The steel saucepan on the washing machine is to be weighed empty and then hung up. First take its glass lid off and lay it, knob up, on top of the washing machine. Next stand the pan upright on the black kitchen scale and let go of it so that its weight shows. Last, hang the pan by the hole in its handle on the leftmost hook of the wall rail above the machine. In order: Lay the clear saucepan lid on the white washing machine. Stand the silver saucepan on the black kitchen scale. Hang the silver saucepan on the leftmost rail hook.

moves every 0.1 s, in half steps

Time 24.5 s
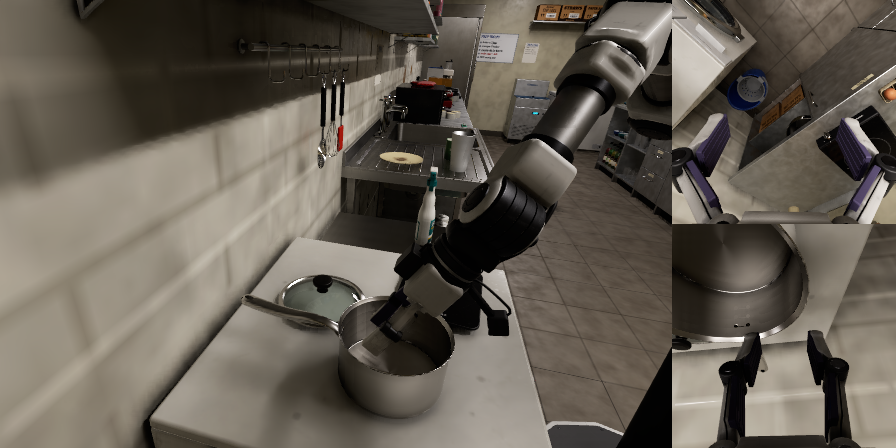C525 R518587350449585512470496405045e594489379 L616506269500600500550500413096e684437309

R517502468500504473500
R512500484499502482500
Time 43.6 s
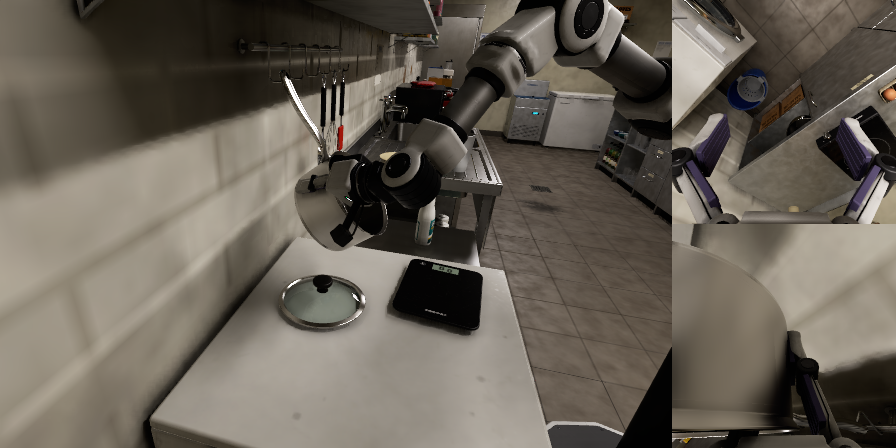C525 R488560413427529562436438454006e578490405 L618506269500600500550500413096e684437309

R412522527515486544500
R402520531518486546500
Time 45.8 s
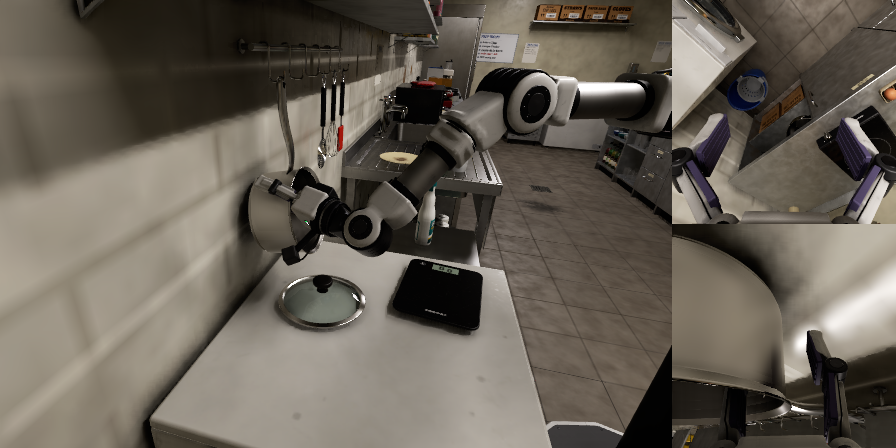C525 R472563418418491557467425442043e572515408 L616507270500600500550500413096e684437309

R588480476
R596480475
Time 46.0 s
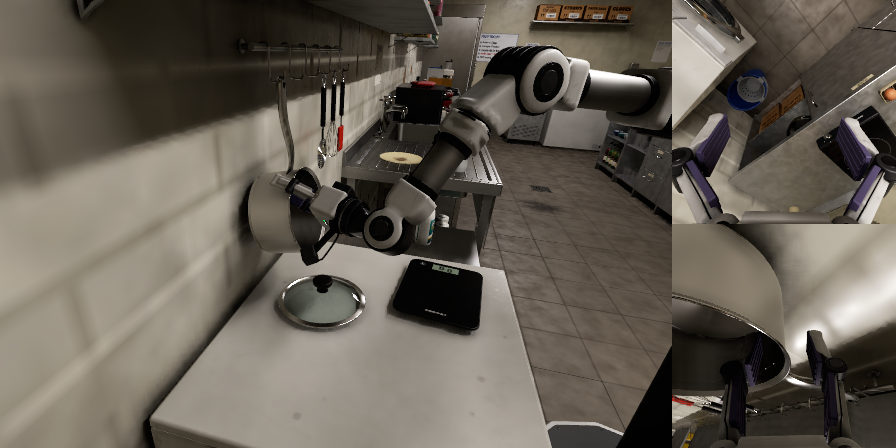C525 R478562416418491557468425442043e574507406 L616506270500600500550500413096e684437309

R601480476
R601478476
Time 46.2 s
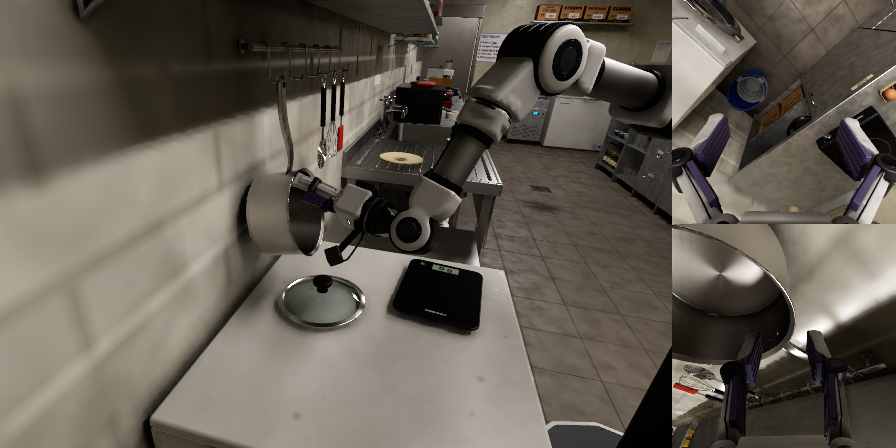C525 R488560413418492556468425442043e576500402 L617506269500600500550500413096e684437309

R598478476
R595480477
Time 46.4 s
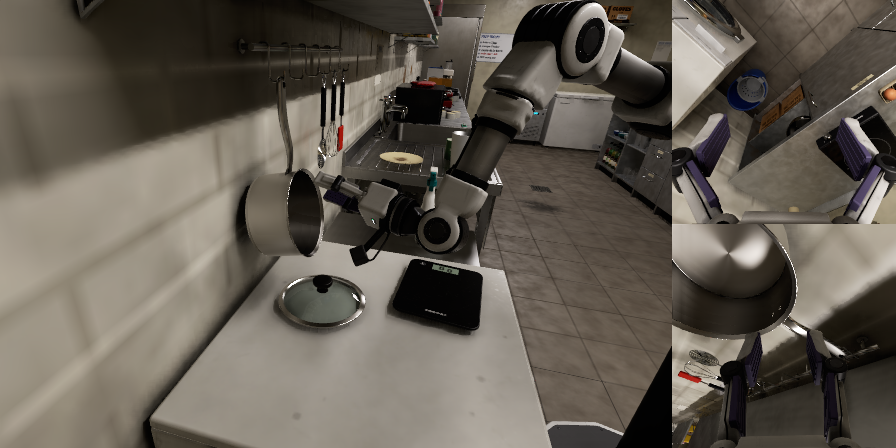C525 R498558411418492556468425442043e580494399 L616507269500600500550500413096e684437309

R583484480502504501500
R565486484
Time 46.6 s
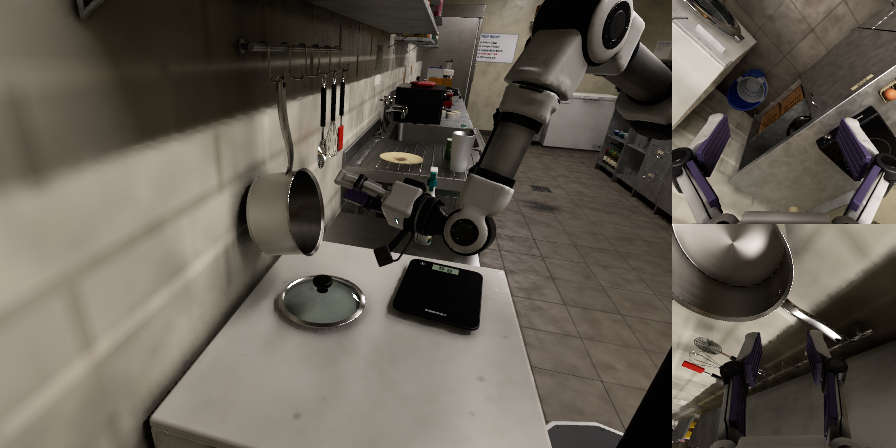C525 R509556408418491557468425442043e584490394 L617507269500600500550500413096e684437309

R543490490
R521496496
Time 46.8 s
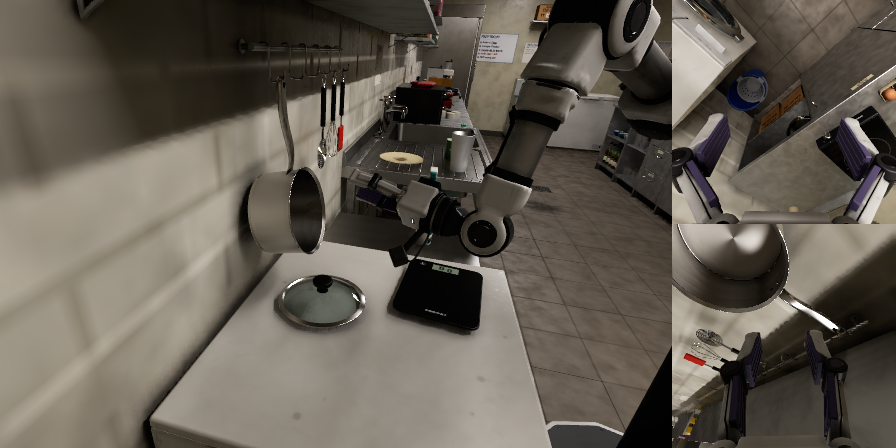C525 R514555406418491557467425442043e586488392 L617507269500600500550500413096e684437309

R507498500
hold
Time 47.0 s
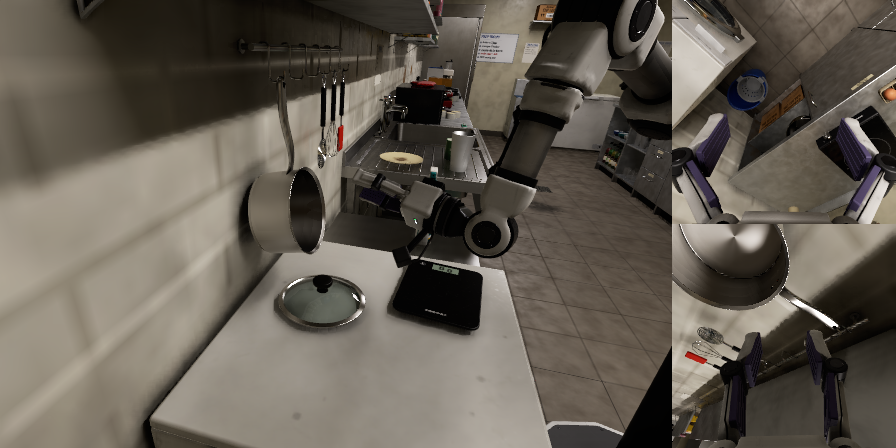C525 R514555406419491557467425442043e586488391 L617507269500600500550500413096e684437309

hold
L503498502
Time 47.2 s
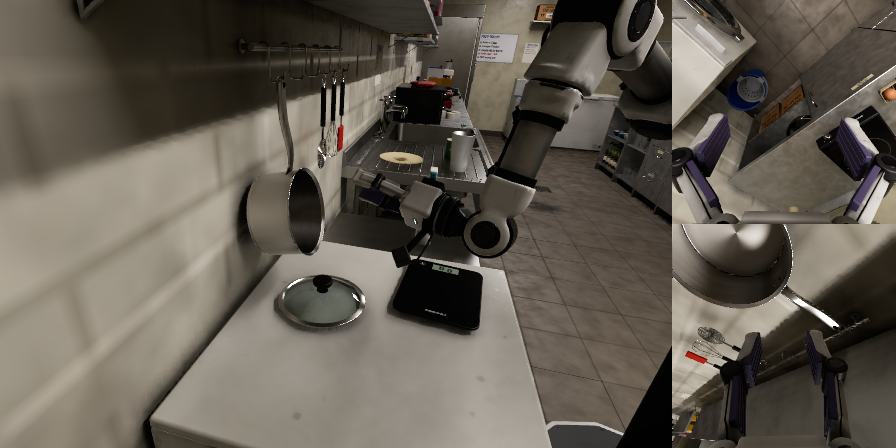C525 R514555406419491558467425442043e586488391 L616507269500600500550500413096e684437309

hold
hold
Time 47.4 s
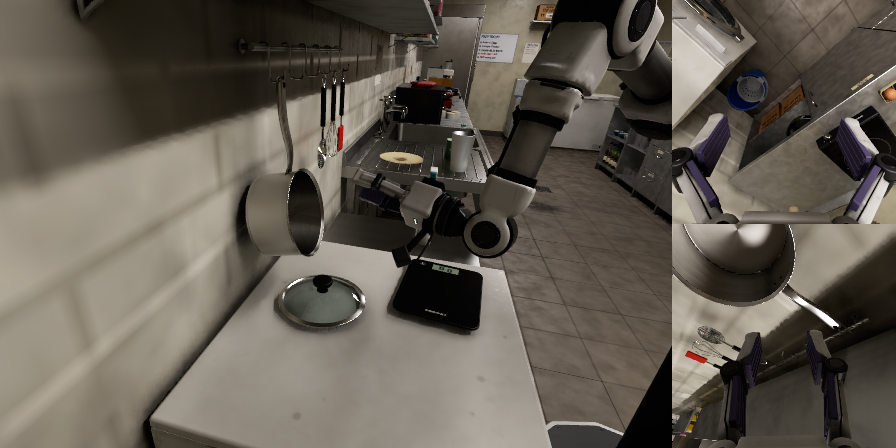C525 R514555406419491558467425442043e586488391 L617507269500600500550500413096e684437309

hold
hold
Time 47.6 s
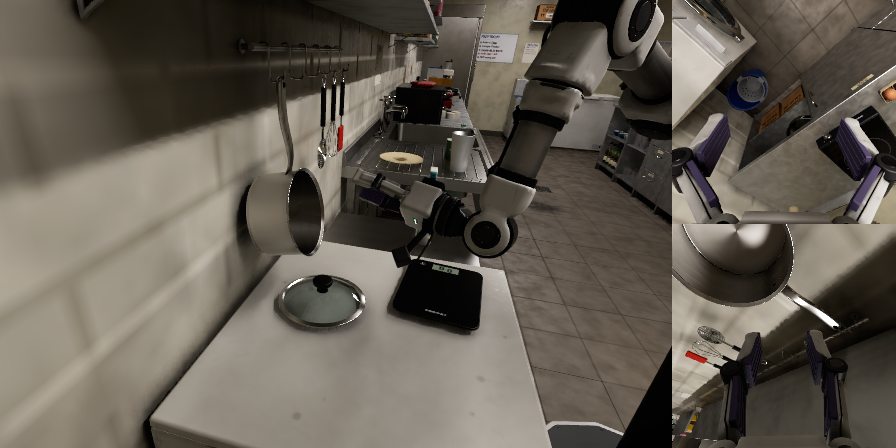C525 R514555406419491558467425442043e586488391 L617507269500600500550500413096e684437309

hold
hold
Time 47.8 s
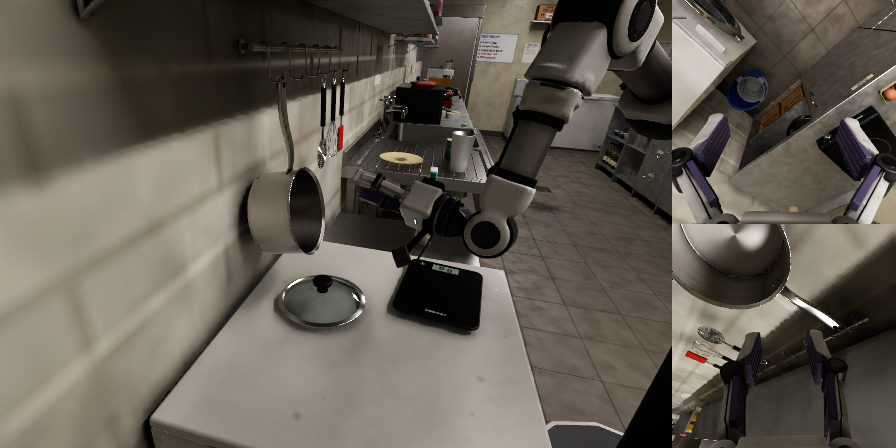C525 R514555406419491558467425442043e586488391 L617507269500600500550500413096e684437309

hold
hold
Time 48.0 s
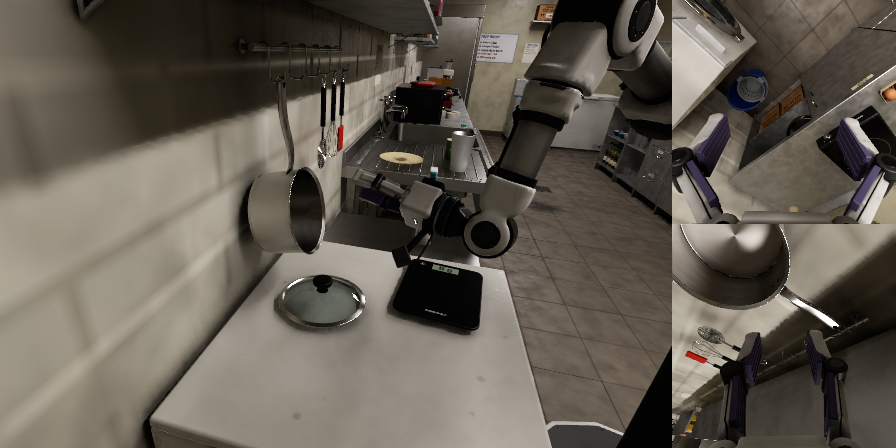C525 R514555406419491558467425442043e586488391 L617507269500600500550500413096e684437309

hold
hold
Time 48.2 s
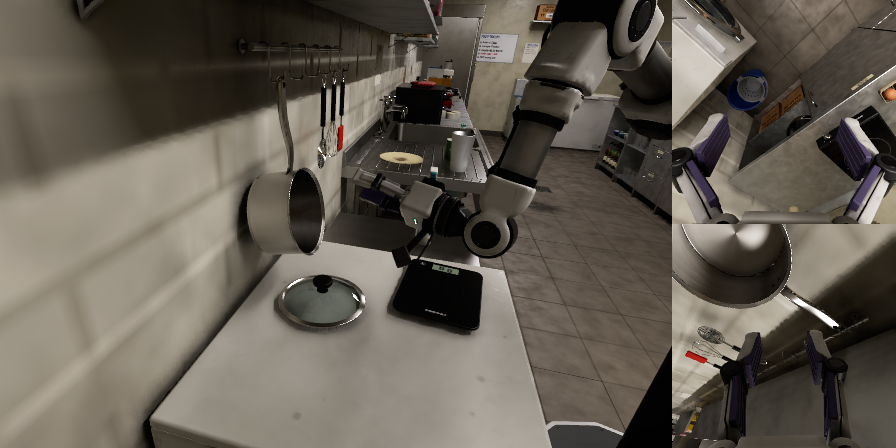C525 R514555406419491558467425442043e586488391 L617507269500600500550500413096e684437309

hold
hold
